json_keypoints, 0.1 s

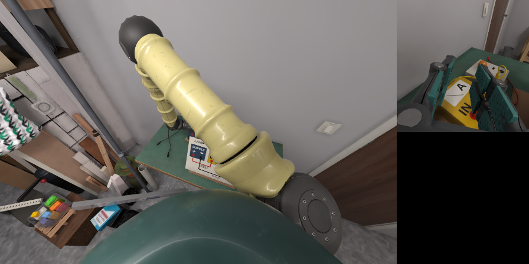R 576 -429 187, -43 -86 -25, -85 49 -20, 35. Base. Head -34 49. Camera 116 -44 815, 55 -36 -75, -55 -83 0
{"arm": {"points": [627.9, -325.7, 216.8, 599.0, -442.7, 192.1, 552.4, -416.1, 181.1]}, "base": [0.0, 0.0, 0.000], "head": [-0.586, 0.850]}

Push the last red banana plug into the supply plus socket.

{"arm": {"points": [603.5, -376.4, 268.6, 579.2, -491.5, 232.5, 538.4, -462.8, 210.0]}, "base": [-0.1, 0.0, 0.000], "head": [-0.584, 0.850]}
